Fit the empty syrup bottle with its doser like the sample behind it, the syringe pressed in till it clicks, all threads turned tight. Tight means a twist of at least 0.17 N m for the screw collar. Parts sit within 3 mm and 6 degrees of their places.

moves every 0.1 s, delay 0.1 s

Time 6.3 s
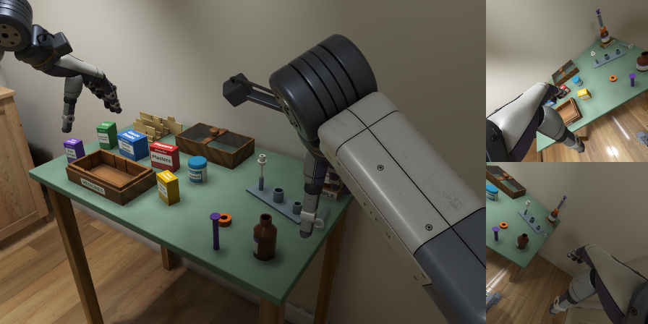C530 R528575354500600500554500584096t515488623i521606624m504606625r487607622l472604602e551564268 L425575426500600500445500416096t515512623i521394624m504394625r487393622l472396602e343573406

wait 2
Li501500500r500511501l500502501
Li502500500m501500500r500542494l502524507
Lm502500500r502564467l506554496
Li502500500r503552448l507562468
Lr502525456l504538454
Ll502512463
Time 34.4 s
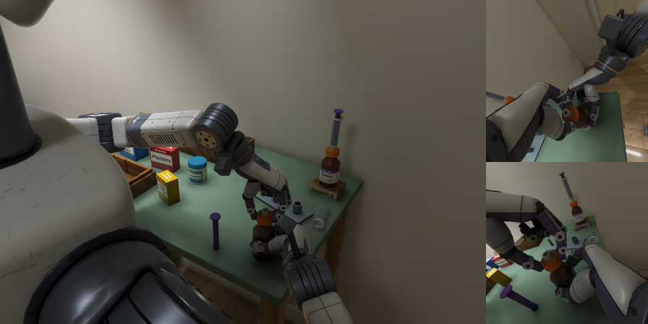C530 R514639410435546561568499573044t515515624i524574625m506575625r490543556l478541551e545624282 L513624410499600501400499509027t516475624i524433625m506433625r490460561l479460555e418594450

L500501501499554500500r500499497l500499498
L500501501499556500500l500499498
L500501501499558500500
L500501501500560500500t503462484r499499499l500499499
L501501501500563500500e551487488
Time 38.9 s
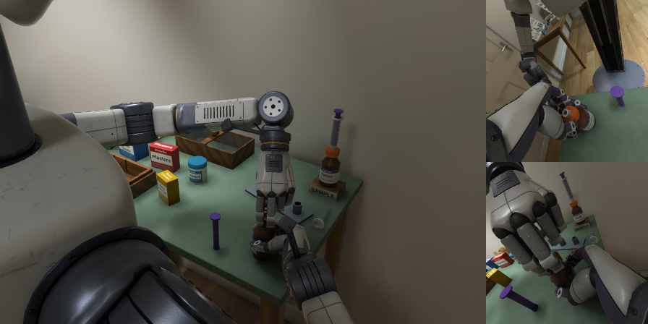C530 R514639410435546561568499573044t515516624i524574625m506575625r490543556l478541551e545624282 L513624410501600500516500599027t516475624i525433626m505434625r490458557l478459551e442587445

L500500501500518501500t499505500i500496500m500495500
L500501501500485500500t498507500i499493500m501491500r500500503l501501502
L500500501501461500500t499505500m501492500r500500504l501502503e471505515
L500500501500448500500t499502500i500497499m501497500l501501505
L500500500500445500500t499499500
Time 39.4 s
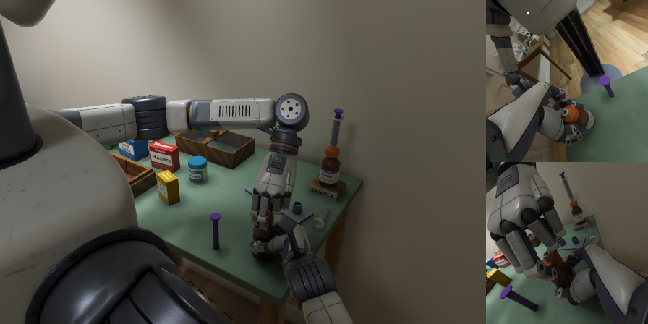C530 R514639410435545561568499573044t515515624i524574625m506575625r490543556l478541551e545625282 L513624411500600500529500596043t516482624i523425626m505424625r490460560l479461554e445583445

L500500500499444500500r500500502
L500500500499443500500r500500502l500500502
L500499500500445499500
L500500499500446499500r500500502l500500502
L501500499500447499500r500500502e473500505
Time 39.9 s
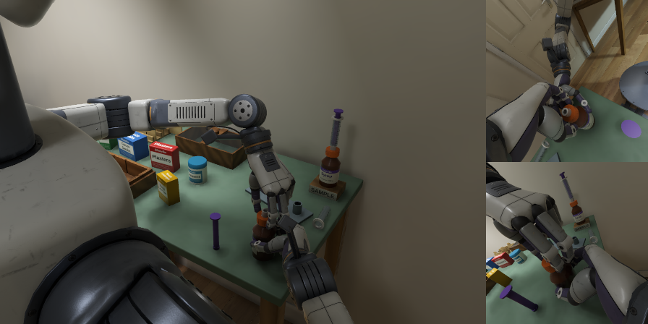C530 R514639410435546561568499573044t515516624i524574625m506575625r490543556l478541551e545624282 L513624411499600501441499581042t515482624i524425625m506425625r490460563l479461558e424586452

L501500499499449499500e484515498
L500500499499449500500r500500501e495521494
L500500500500446500500
L501500500500444500500
L502500500500444500500t500499500
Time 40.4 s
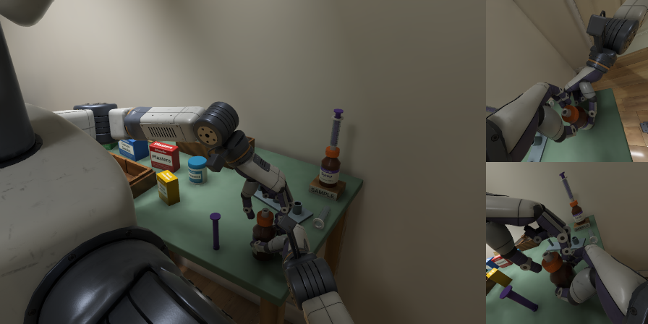C530 R514639410435546561568499573044t515515624i524574625m506575625r490543556l478541551e545624282 L513624410499600500400499506042t515481624i524425625m506425625r490460565l479461560e417591451

L502500500500443500500t500496500i500504500m500504500
L501500501501444501500
L500501500501457501500t500496500m500504500
L500501500501477501500t500496500i500503500m500504500
Lt500501500i500503500m500504500
